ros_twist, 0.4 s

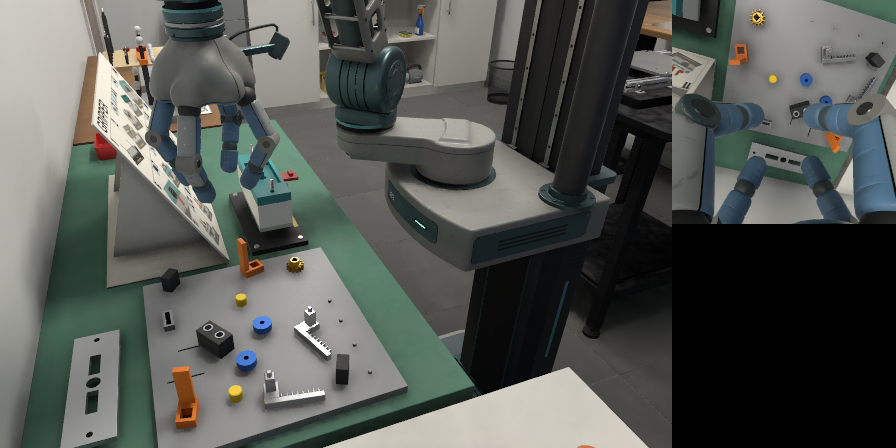R 507 168 1087, -1 0 -100, 50 86 0, 56, tips 0 -38 157, 37 0 157, 0 37 158, -37 0 157. Base. Camera 573 739 1359, -30 -80 -53, -93 36 -1

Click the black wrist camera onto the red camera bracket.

twist: {linear: {x: 0.013, y: 0.014, z: -0.050}, angular: {x: 0.00, y: 0.00, z: 0.16}}
gripper: {position: 0.050}
thumb: {thumb_x: 0.000, thumb_y: 0.008, thumb_z: -0.001}
index: {index_x: -0.010, index_y: 0.000, index_z: -0.002}
middle: {middle_x: 0.000, middle_y: -0.011, middle_z: -0.003}
ring: {ring_x: 0.010, ring_y: 0.000, ring_z: -0.001}
cmd_vel: {linear: {x: -0.001, y: 0.000}, angular: {z: 0.000}}
